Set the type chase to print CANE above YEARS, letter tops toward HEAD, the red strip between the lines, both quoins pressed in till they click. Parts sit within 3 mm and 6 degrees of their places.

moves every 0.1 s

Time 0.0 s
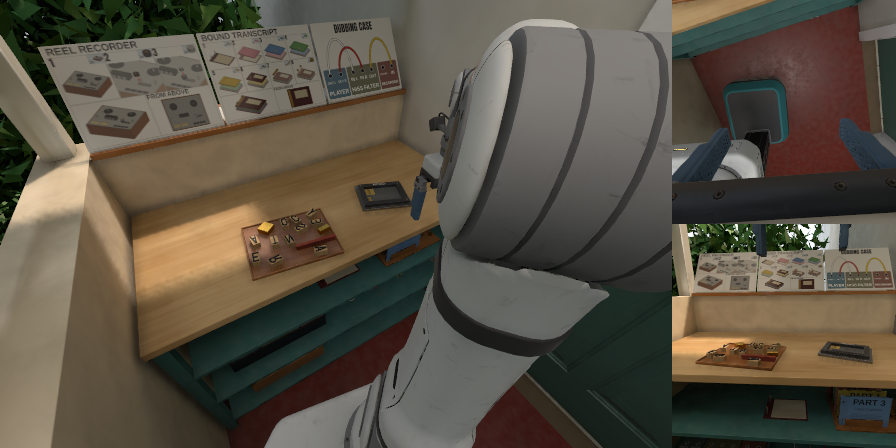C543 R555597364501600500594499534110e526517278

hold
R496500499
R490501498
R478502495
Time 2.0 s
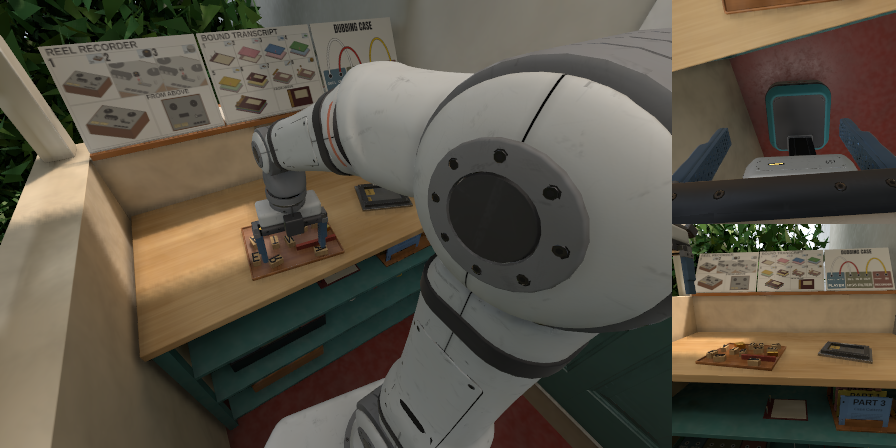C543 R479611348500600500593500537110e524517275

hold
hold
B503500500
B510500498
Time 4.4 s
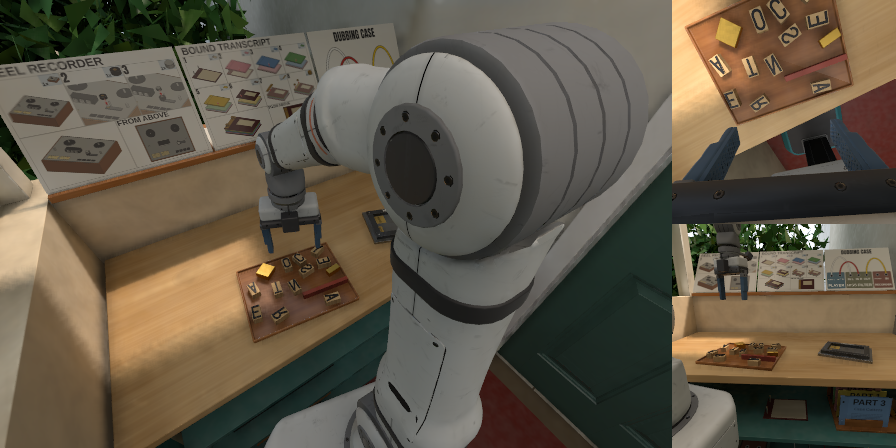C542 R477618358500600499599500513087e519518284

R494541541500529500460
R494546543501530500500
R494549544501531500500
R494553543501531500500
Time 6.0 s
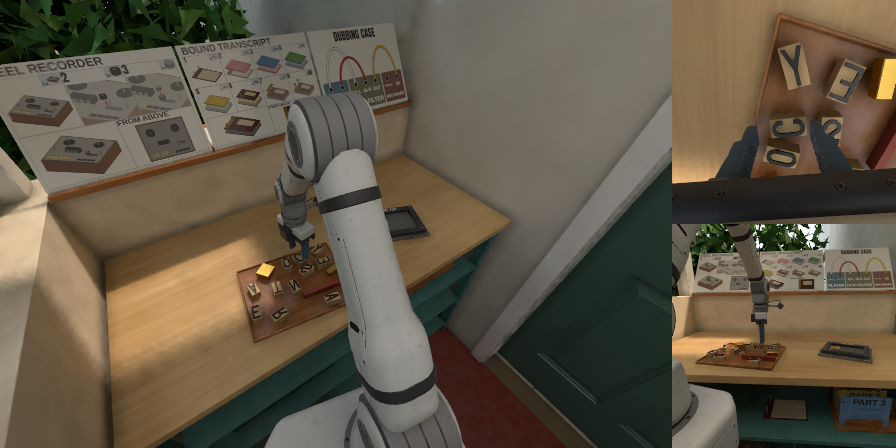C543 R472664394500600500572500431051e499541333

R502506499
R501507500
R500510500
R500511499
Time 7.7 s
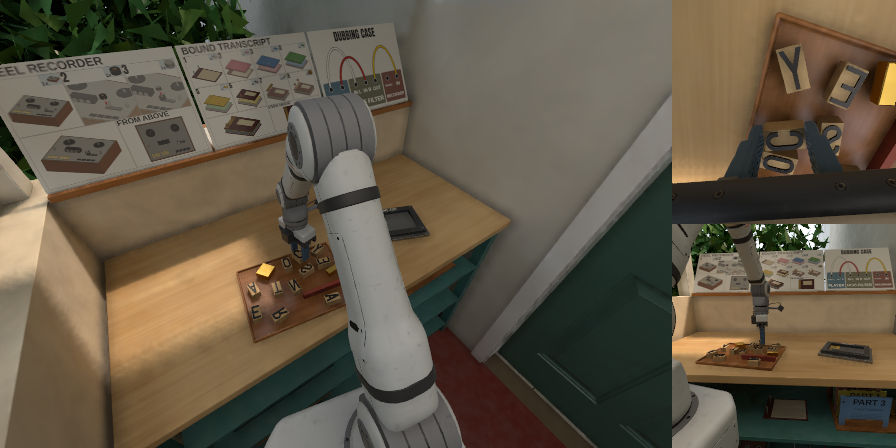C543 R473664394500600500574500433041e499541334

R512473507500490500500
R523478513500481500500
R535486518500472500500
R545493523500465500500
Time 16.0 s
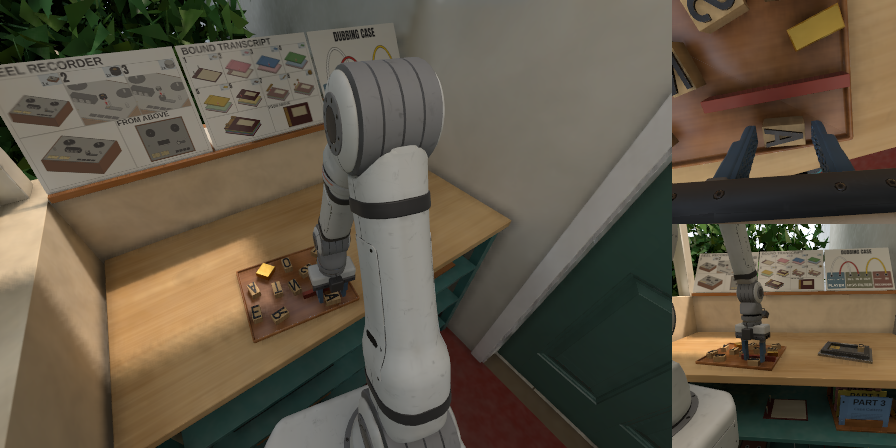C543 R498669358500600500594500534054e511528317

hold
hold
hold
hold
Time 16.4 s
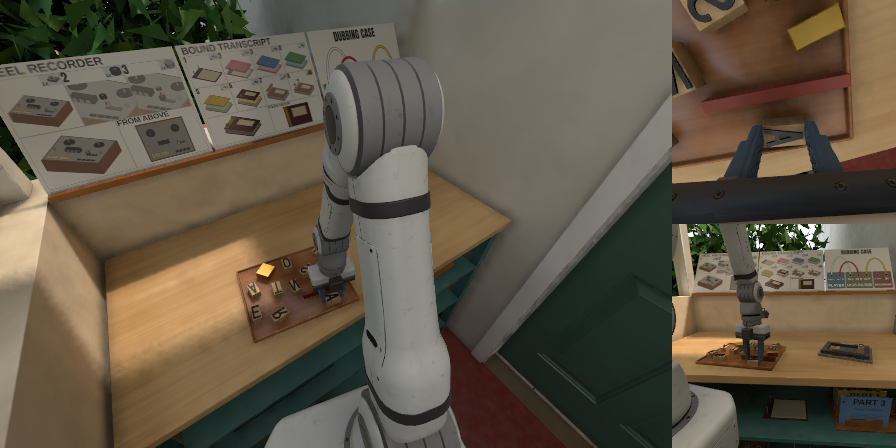C543 R498669358500600500594500534041e511528317

hold
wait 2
R500491500
R501482501500499500500
R504475505500497500500
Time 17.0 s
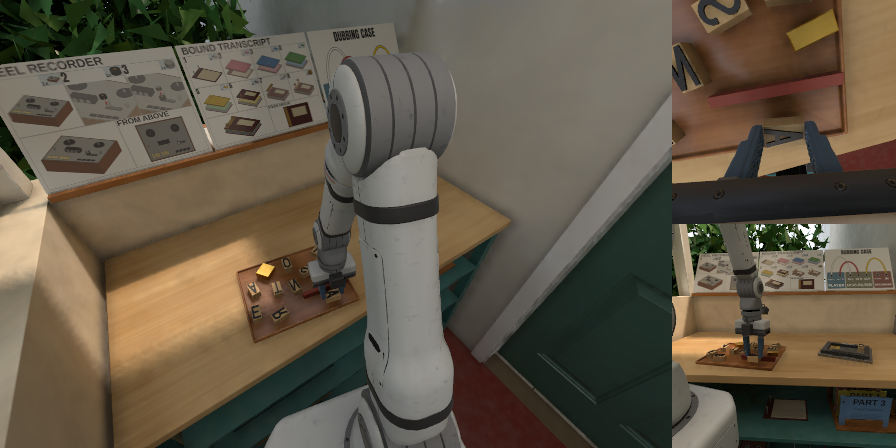C542 R498664358500600500594500535041e512526314

R508473511500494500500
R516478523500489500500
R524486533500485500500
R530494543500480499500
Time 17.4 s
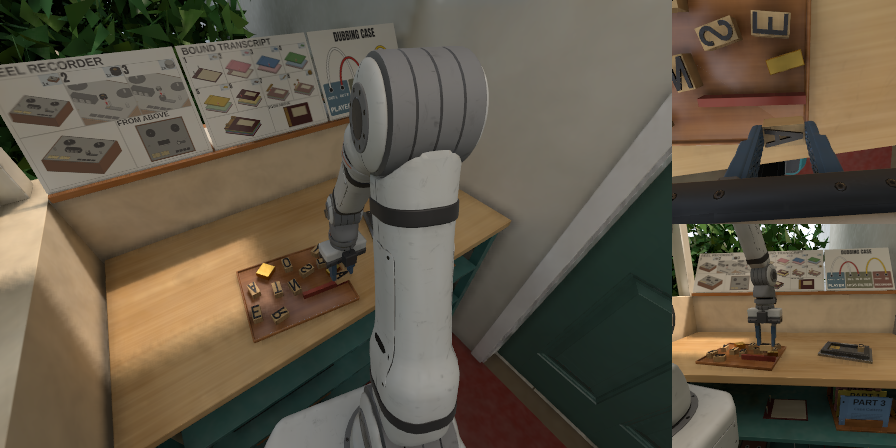C542 R506656369499600500586501551041e517525311

R534498548500477499500
R536500550501476499500
R536500550501476500500
R536500550501476500500
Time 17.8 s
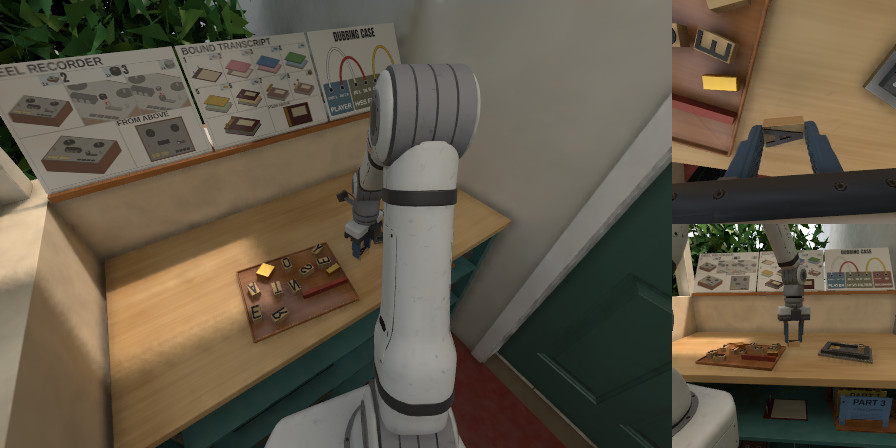C543 R519656388500600500566500575041e522530324

R535500550501476499500
R535501550501476499500
R535501550501476500500
R536500550501477500500
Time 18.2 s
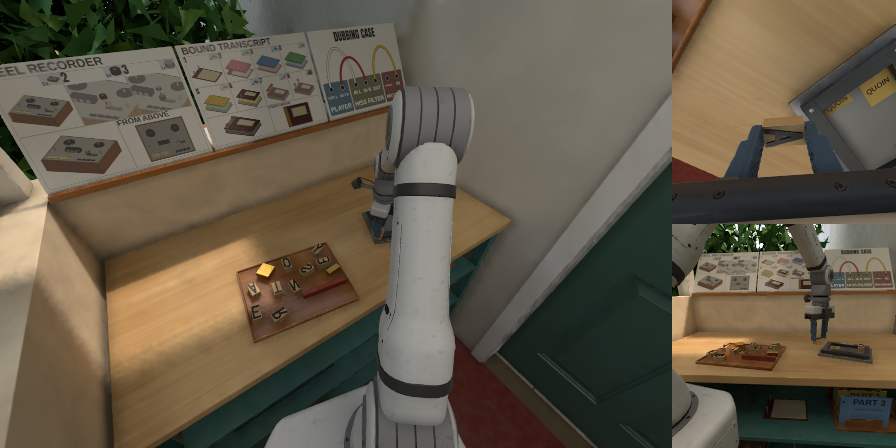C543 R534656410499600500535500594041e529540337

R536500550501477499500
R536502550501476499500
R535505549500476500500
R532507545501478500500
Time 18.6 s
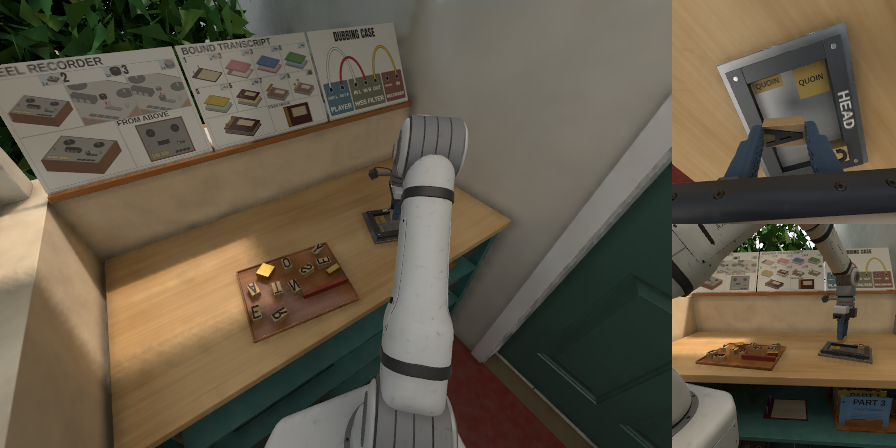C543 R552657433500600499496501600041e537554350

R527508538501482499500
R518507527501487499500
R511506517501492500500
R505503508
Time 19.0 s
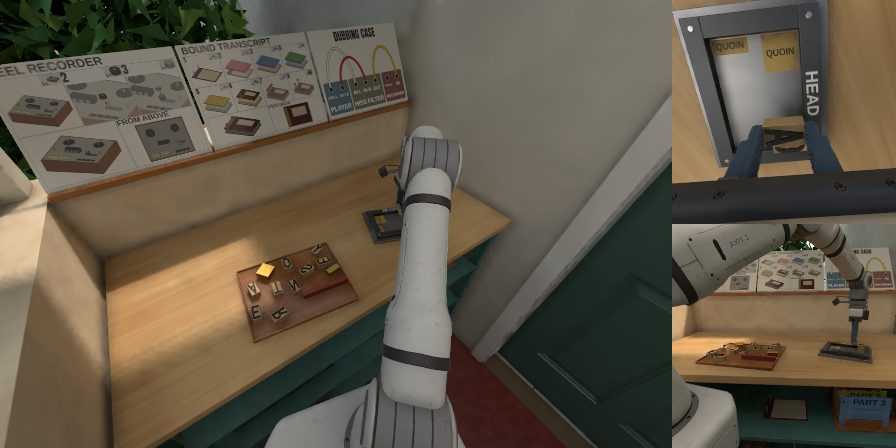C543 R559660443500600500480500598041e541567358

hold
hold
hold
hold
R500504500
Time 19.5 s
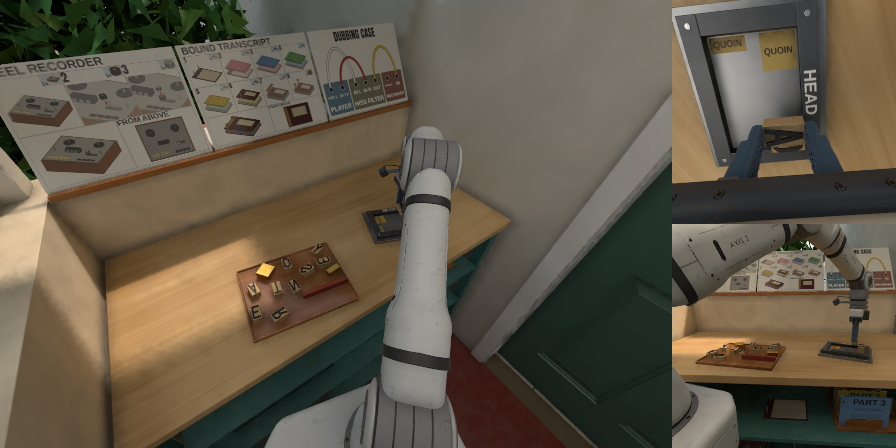C543 R559660444500600500479500598041e542567359

R500509500500499499500
R500512500
R500511500500500500500
R500509501
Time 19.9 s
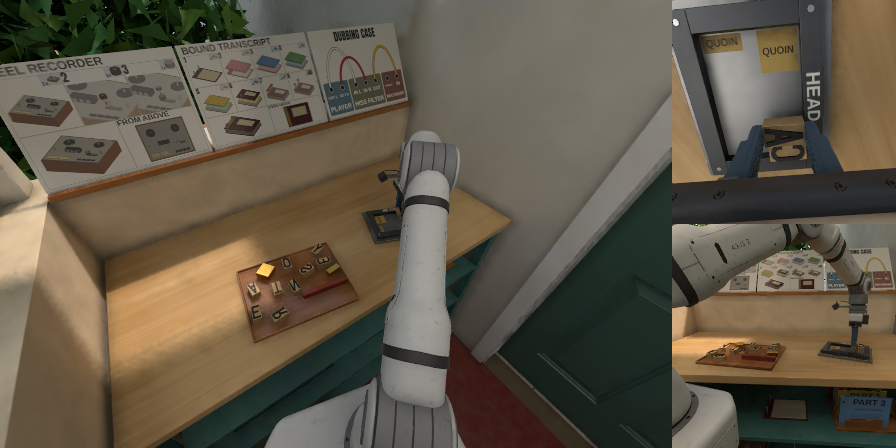C543 R559665444501600500479500598041e542569360

R501507503
R501505502
R502504501
hold
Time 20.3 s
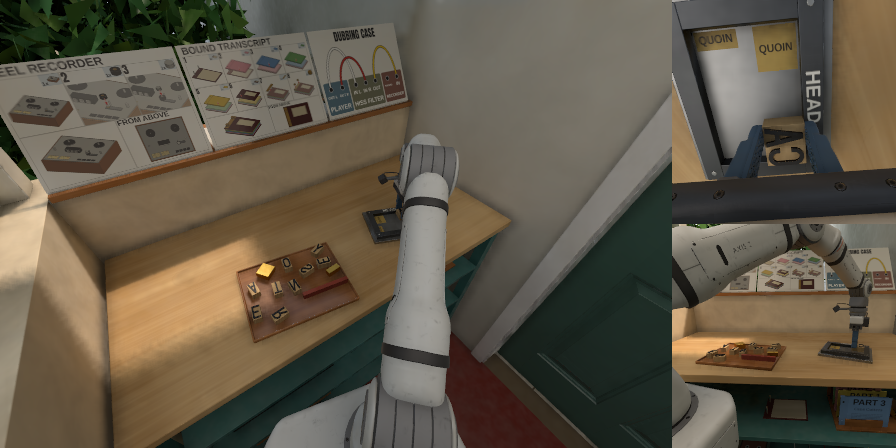C543 R560667445500600500479500598041e542571361

R501501501
R500500501
hold
R500500501500500500510
R500500501500500500506
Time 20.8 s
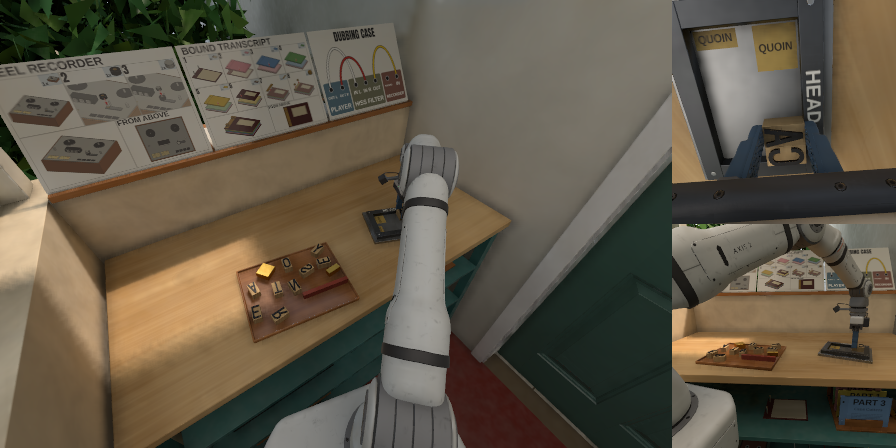C542 R560667445500600500479500598045e542572361

hold
hold
hold
hold
R500490500
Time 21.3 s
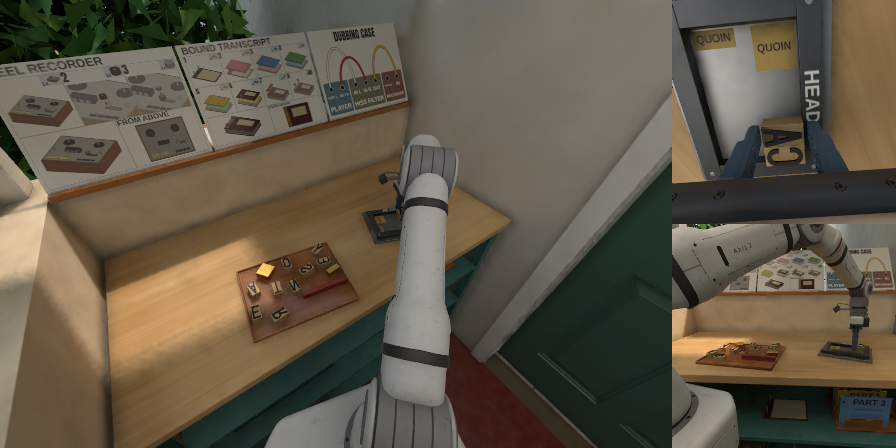C543 R560667445500600500479500598047e542572361

R499481499
R495477495
R489480490500499500504
R479484482500497500500
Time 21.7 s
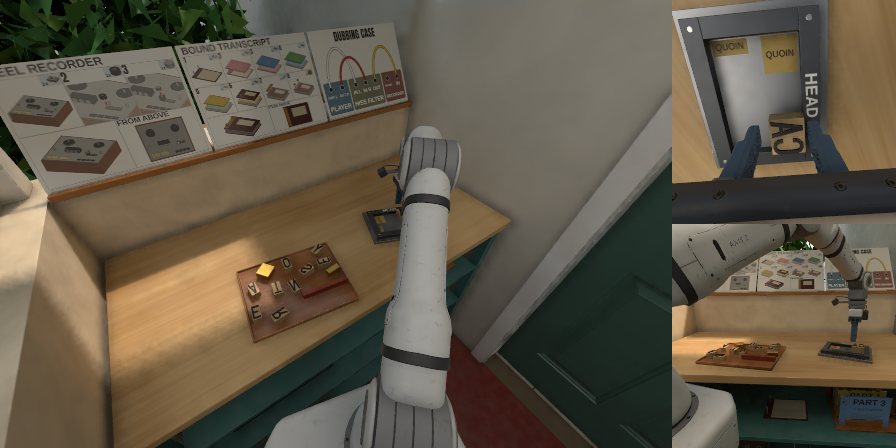C543 R557659443500600500478500598047e540566358

R469490473500495500500
R461495465500495500500
R456498461500494500500
R453499459500494500500
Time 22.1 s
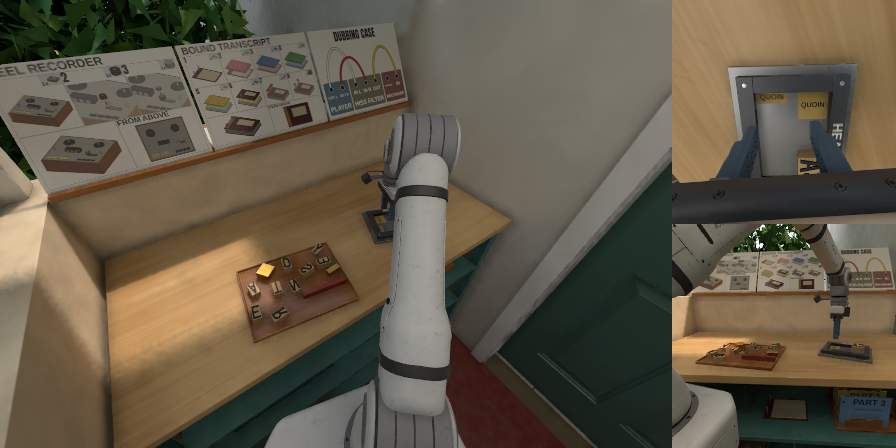C543 R541656429501600501471499596051e532551349

R453500459500494500500
R454500459499494500500
R454500460499494500500
R453499460499494501500
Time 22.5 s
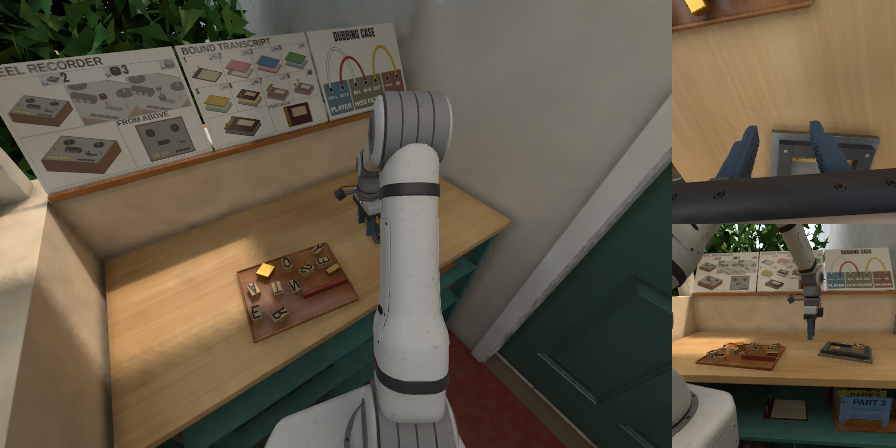C543 R521656411501600501462500593051e523540338

R453499459500494501500
R454500459500494500500
R454500460499494500500
R453500460499494500500
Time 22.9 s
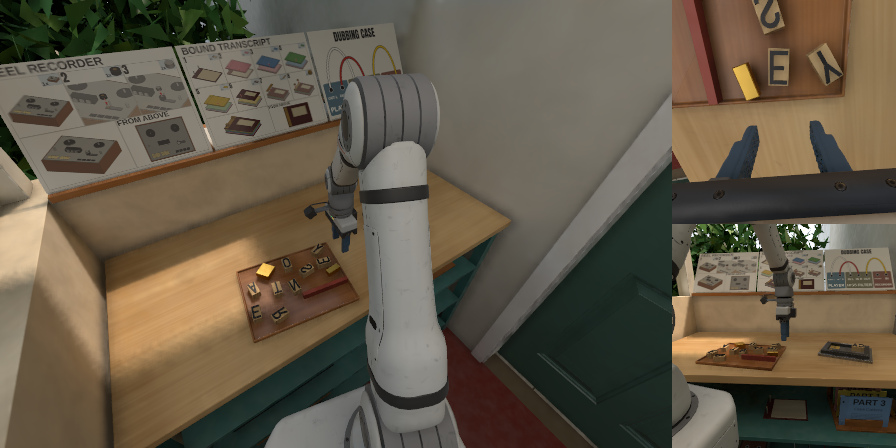C542 R501656394501600501454500589051e514534328

R453500460500494501500
R454503459499494501500
R455506460499494501500
R458510464499494500500
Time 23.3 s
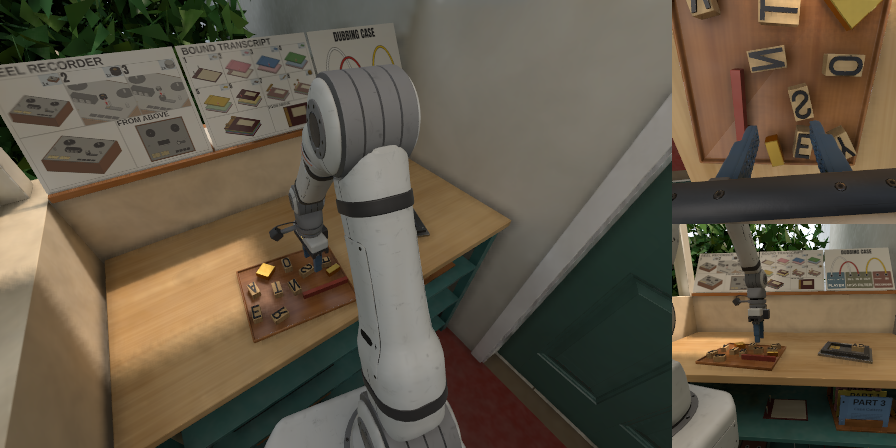C543 R481658376500600501446500584051e505530319

R464513469500495500500
R474512479500497501500
R484509487499498501500
R493505494
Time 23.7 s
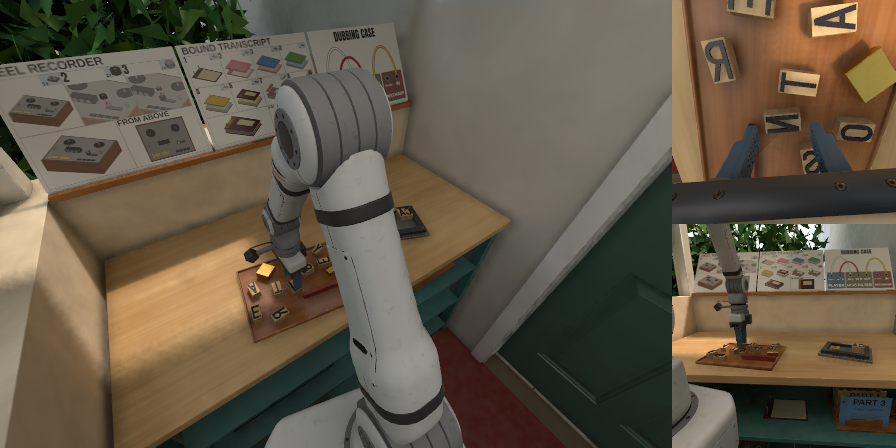C543 R470663366500600501441500581051e499531317

hold
hold
hold
R500504500
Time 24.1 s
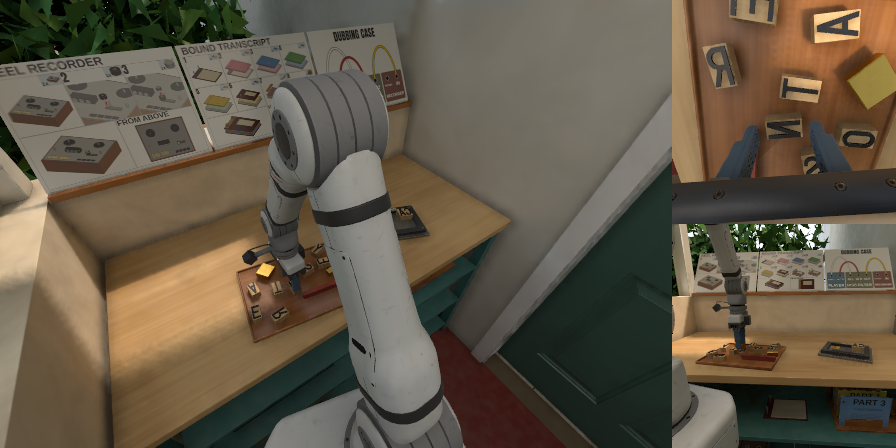C543 R469663366500600500441500581051e498531317

R500510500
R500513501
R500512501
R500509500
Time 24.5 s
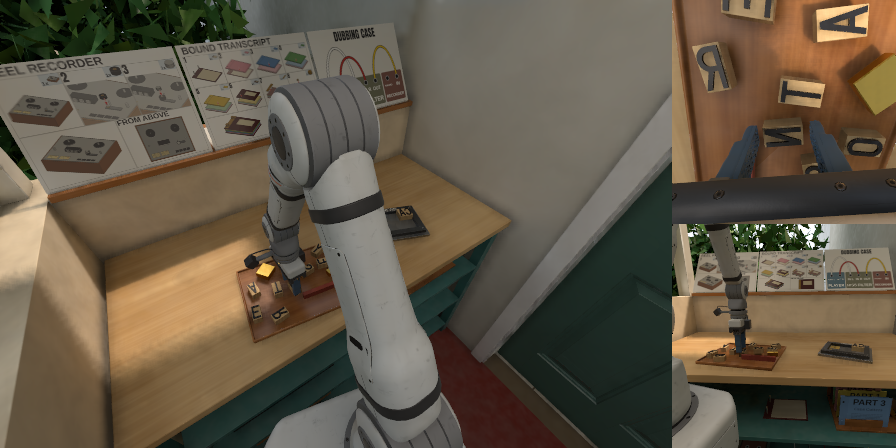C543 R469668366500600500441500581051e497533320

R500505500501500500500
R500502500
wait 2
R500500500500500500484
hold
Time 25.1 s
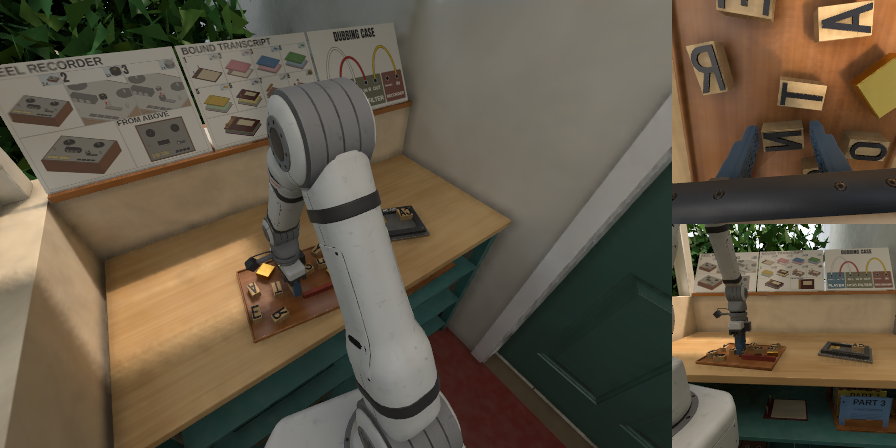C543 R469669366500600501441500581051e496534321

hold
hold
hold
hold
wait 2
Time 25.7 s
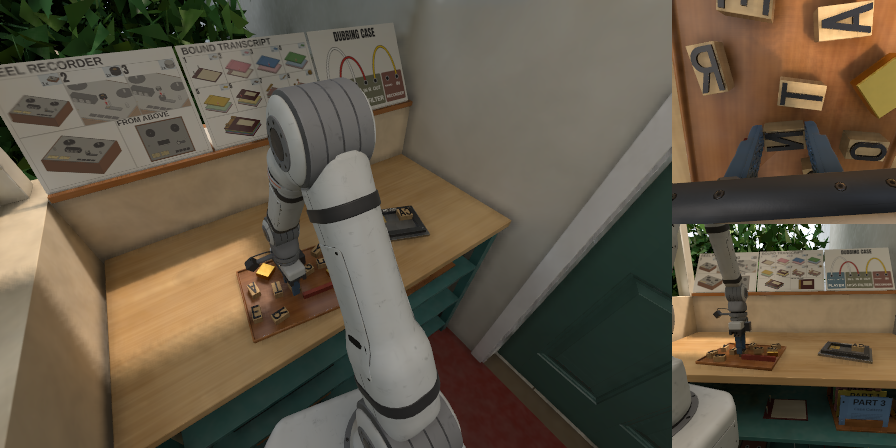C543 R469669366500600501441500581041e496534321

R500491499
R501482500
R505474504500501500500
R511472511500502500500
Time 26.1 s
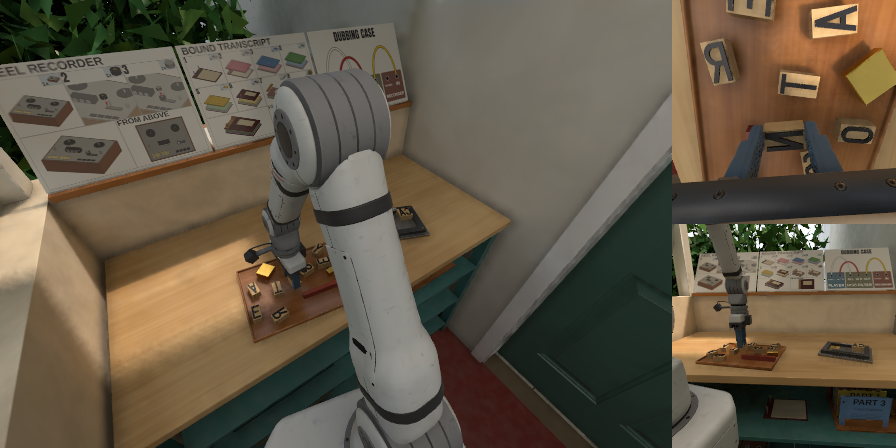C542 R470663367500600501442499581041e499531317

R522478521500503500500
R532487529500504500500
R541494537500506500500
R546498542500507500500
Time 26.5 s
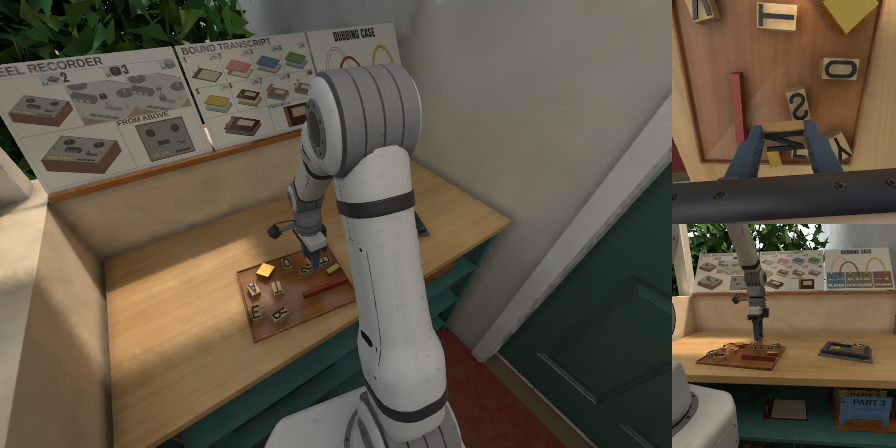C543 R483656379500600500447499585041e506530319

R548499544500507499500
R549500544500506499500
R549501544501506499500
R548500545501507499500
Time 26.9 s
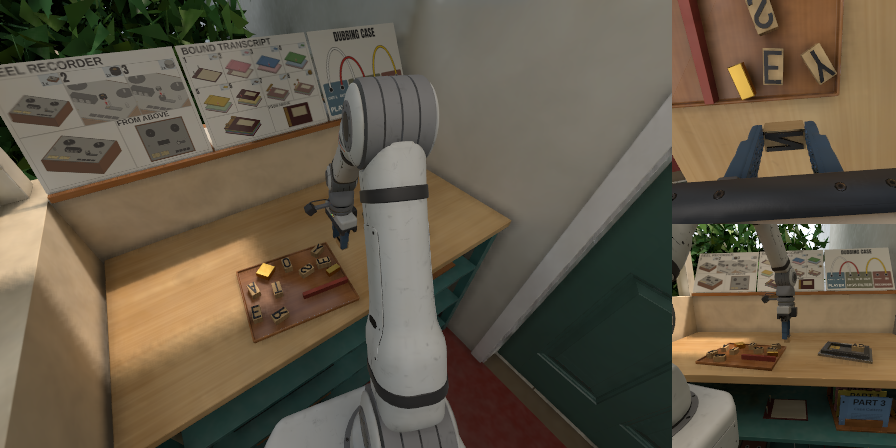C543 R506656400500600500457500590041e515535330

R548500545500507500500
R548500544500507500500
R549501544501507499500
R548501544501507499500
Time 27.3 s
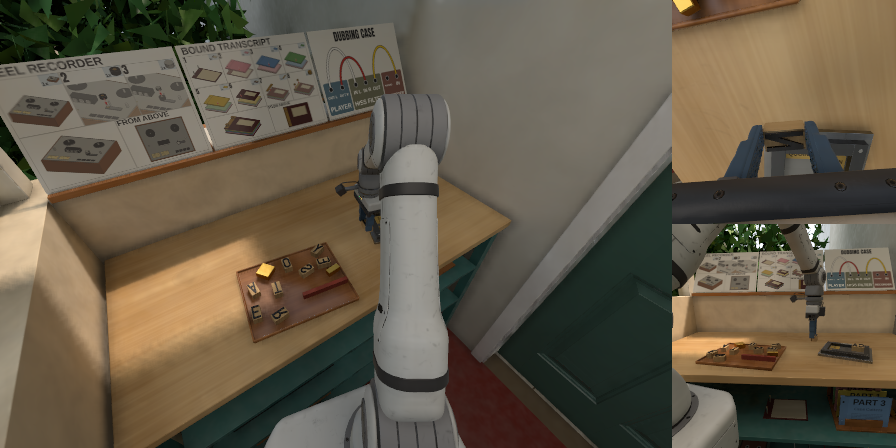C543 R524656417500600500465500594041e524543341

R548502544501507500500
R547504544501506500500
R543507539500506499500
R537508534500505499500
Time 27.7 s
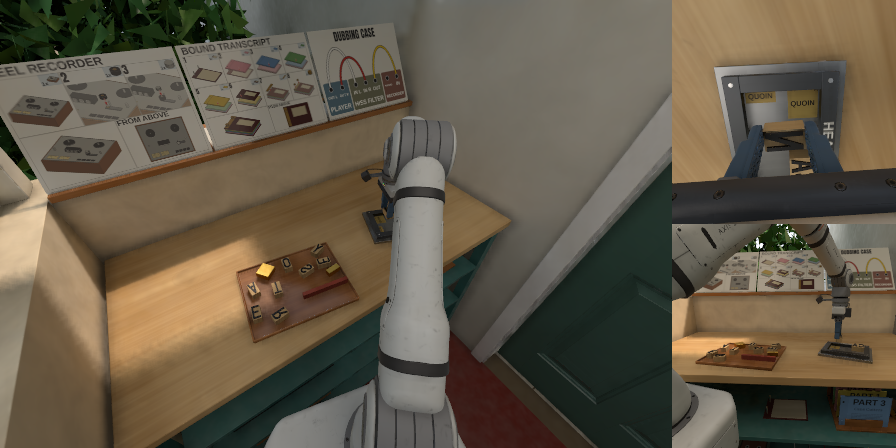C543 R546658437500600500476500597041e534556353

R526507524501504500500
R516505514
R507502506
hold
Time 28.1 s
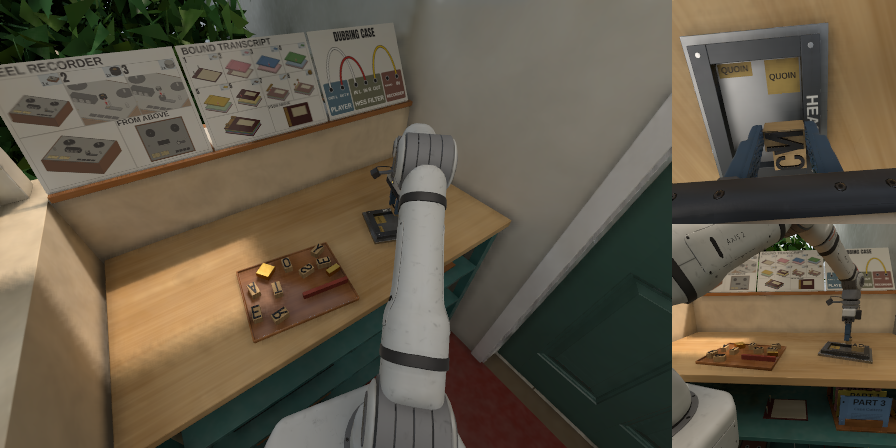C543 R552660442500600501478499598041e538564358

hold
R499500500
hold
R500505500500500499500
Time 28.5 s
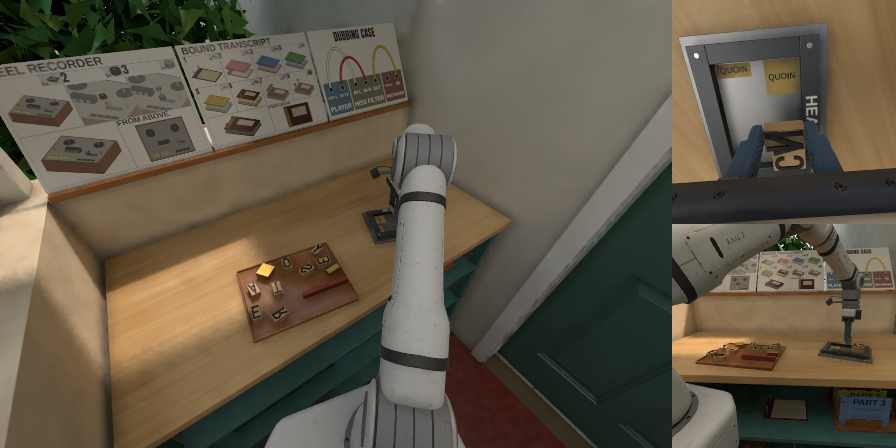C543 R552660442500600501478499598041e538564358

R501509500
R500511500
R500511500
R500509501
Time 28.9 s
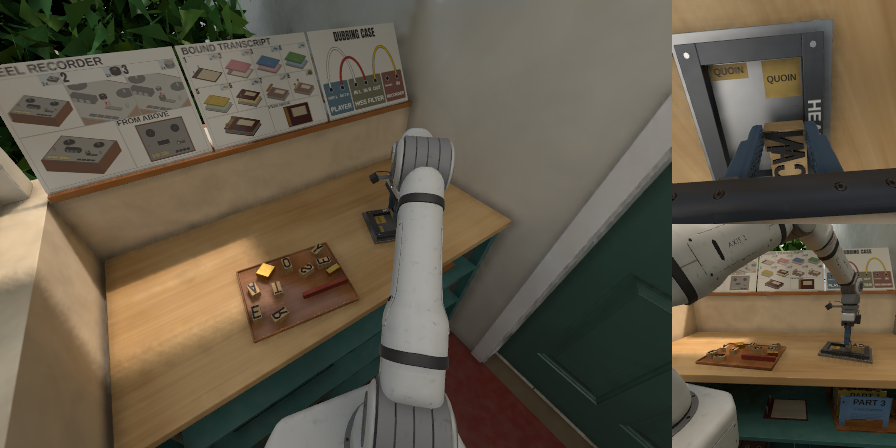C543 R552665442501600501478500598041e538566359

R501507503
R502505503
R502504501
R501503501
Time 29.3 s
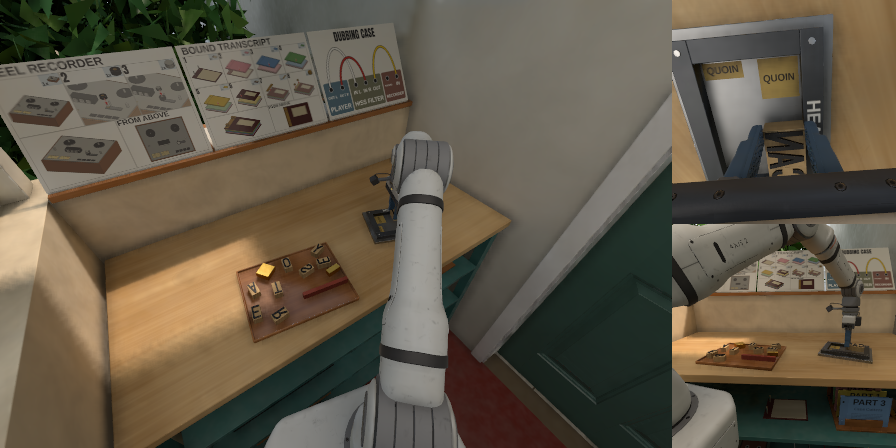C542 R553667443501600501478500598041e538568360

hold
hold
hold
R501500501501500500510
R501500501501500500506
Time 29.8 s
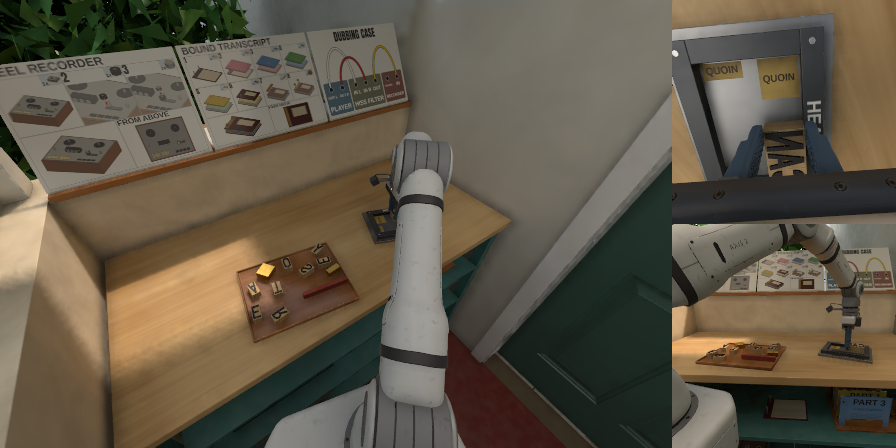C542 R553667443501600501478499598041e539568360

hold
hold
hold
hold
R500490500
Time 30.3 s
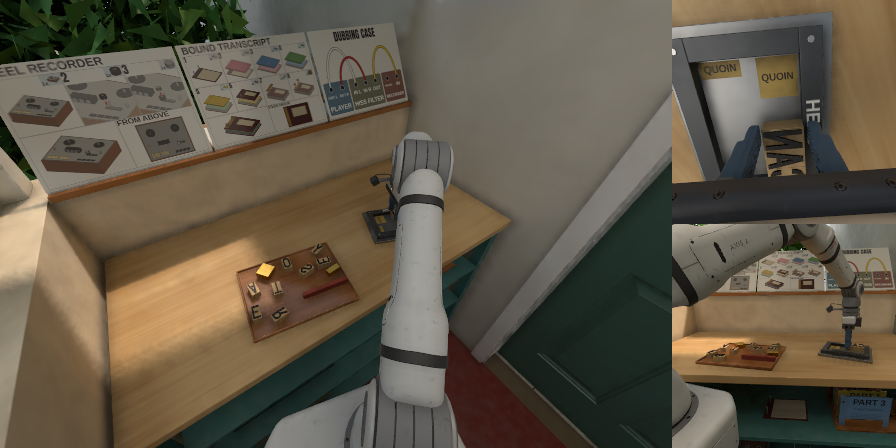C543 R553667443501600501478499598047e539568360

R499481499
R495477495500503500500
R488479490500508500504
R478485481499515500500
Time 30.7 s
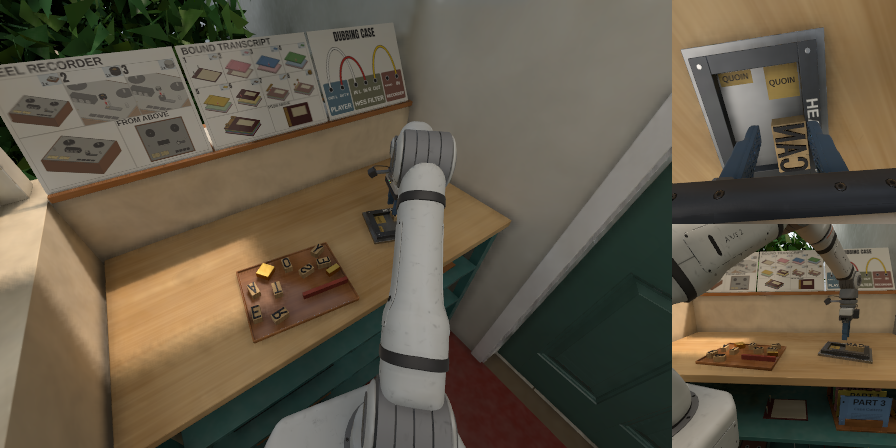C543 R549658440501600501486499599047e537562357

R468490473499521500500
R459495465500527500500
R454498461500531500500
R453499459499532501500
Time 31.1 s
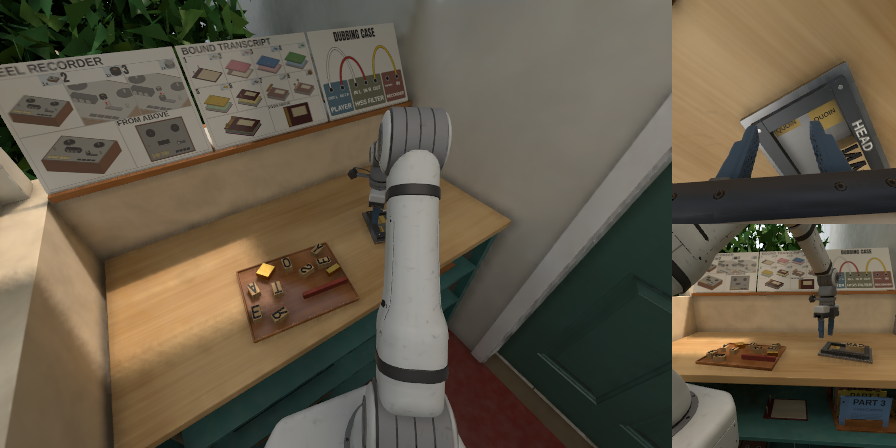C542 R531656425501600501527499596051e529550348

R453500459499532501500
R452500459500532501500
R452500459500533501500
R452502459499533501500
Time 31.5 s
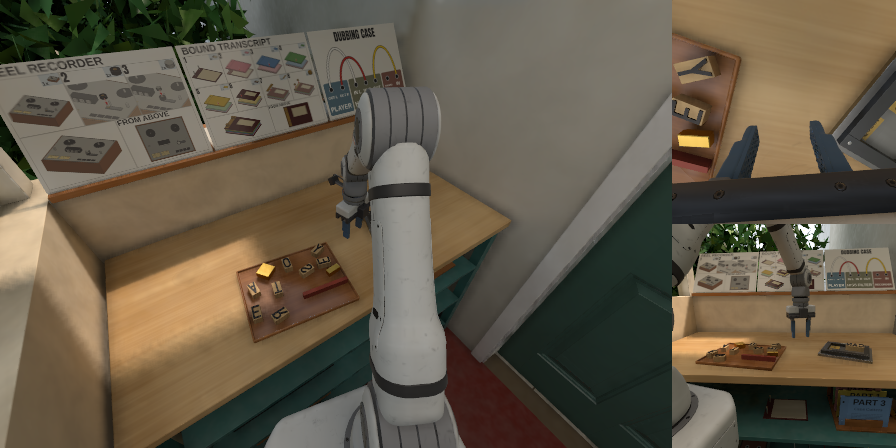C542 R511657408501600501569499572051e519540337

R453506460499532501500
R457511463499529501500
R464513468500525501500
R475511478500518500500
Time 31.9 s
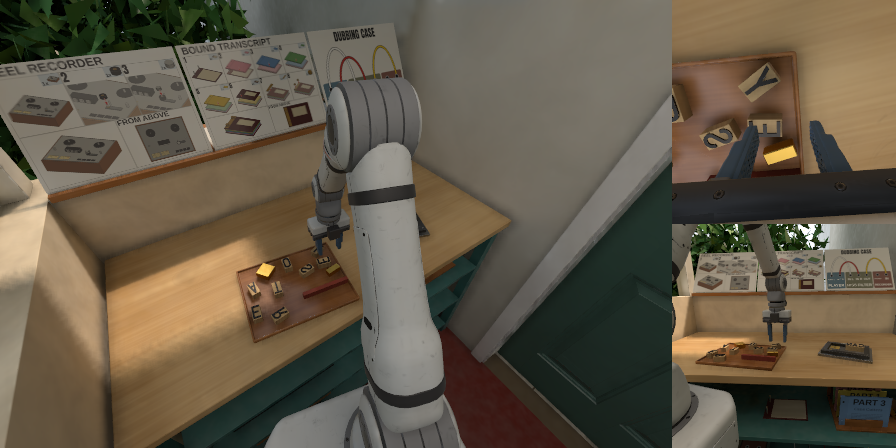C543 R494661393501600501592499539051e511536330

R484508487499511500500
R493505494
R498502498500501501500
hold
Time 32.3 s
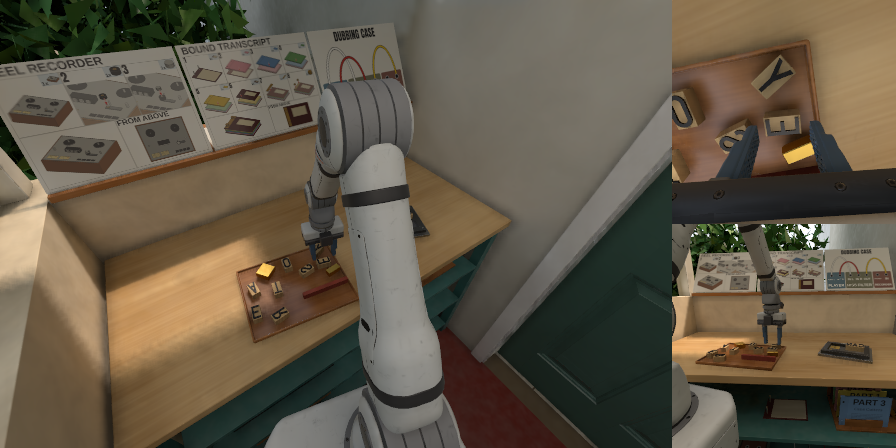C543 R491663390500600501594500533051e508536330

hold
R500505500500499500500
R500510499
R500512499500499500500
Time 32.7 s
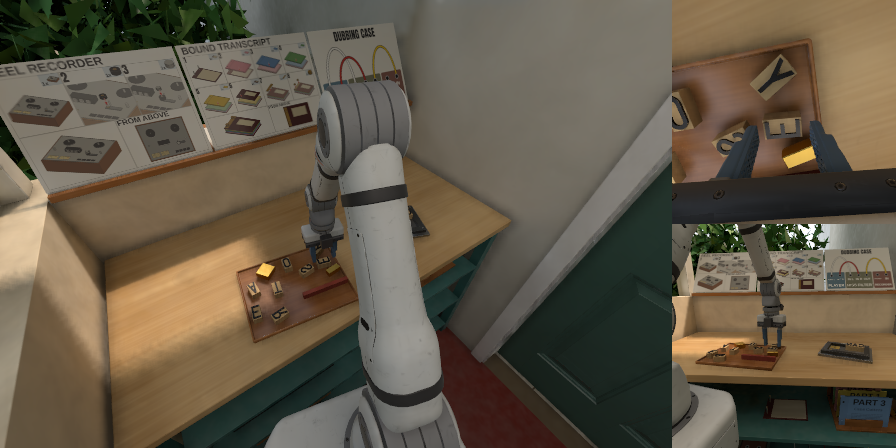C543 R491666390500600501594500534051e508537331

R500512500
R500509500
R500505500
R500502500
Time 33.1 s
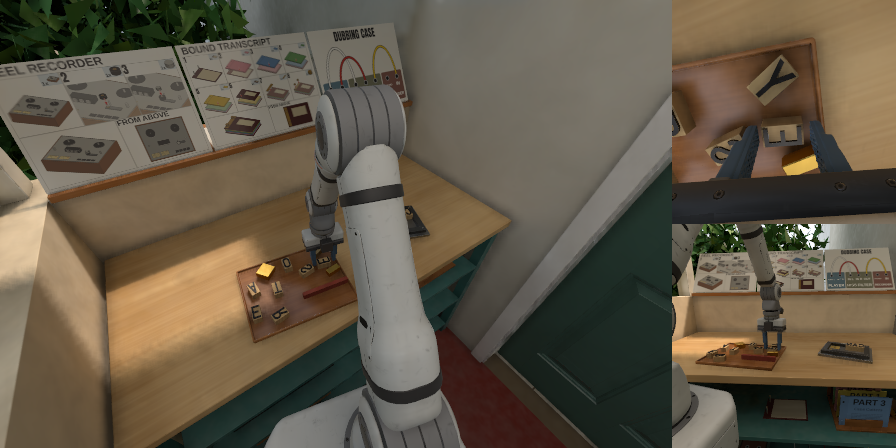C543 R491669390500600501594500534051e507539333

hold
hold
R500500500500500500484
hold
hold
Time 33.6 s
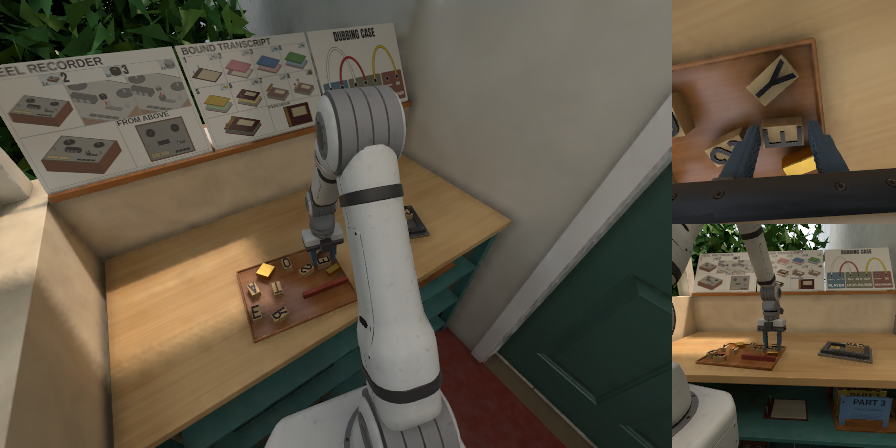C543 R491669390500600501594500534047e507539333

hold
hold
hold
R500491499
R501481500
